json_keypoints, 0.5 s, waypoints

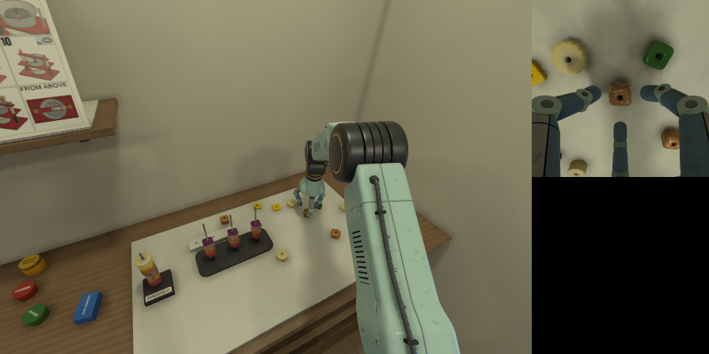R 540 -252 60, 0 0 -100, -87 -49 -1, 54, tips 0 -34 147, 31 18 147, -31 17 147. Base. Camera 47 172 695, 71 -35 -61, -44 -90 0
{"arm": {"points": [539.0, -251.9, 180.0, 571.7, -233.3, 60.2, 507.5, -269.9, 59.9], "thumb": [0.0, -34.3, 146.5], "index": [30.6, 17.6, 146.6], "middle": [-30.6, 17.4, 146.6]}, "base": [0.0, 0.0, 0.000]}

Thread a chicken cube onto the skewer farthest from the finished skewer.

{"arm": {"points": [539.2, -251.6, 157.3, 565.5, -237.3, 37.5, 514.6, -265.5, 37.1], "thumb": [0.0, -25.0, 146.5], "index": [23.4, 13.8, 146.5], "middle": [-23.4, 13.6, 146.6]}, "base": [-0.1, 0.0, 0.000]}
